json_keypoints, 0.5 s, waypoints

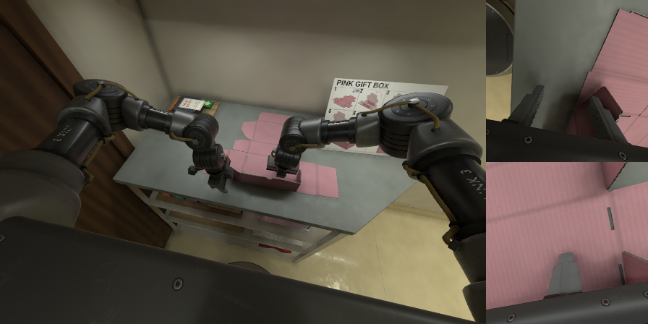R 548 -52 17, 31 0 -95, 0 -100 0, 0. L 448 147 35, 18 -14 -97, 98 2 18, 66. Base. Head 11 54. Camera 116 16 652, 57 12 -81, 20 -98 0
{"right": {"points": [510.7, -51.5, 131.1, 548.2, -41.6, 17.1, 548.2, -61.6, 17.1]}, "left": {"points": [426.4, 163.1, 152.0, 490.5, 147.9, 42.9, 406.1, 145.9, 27.3]}, "base": [0.0, 0.0, 0.000], "head": [0.200, 0.948]}

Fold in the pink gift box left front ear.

{"right": {"points": [513.8, -52.2, 117.3, 550.7, -41.8, 3.1, 550.6, -61.8, 3.0]}, "left": {"points": [455.5, 88.5, 159.0, 509.8, 73.6, 48.1, 445.3, 71.8, 36.2]}, "head": [0.198, 0.948]}
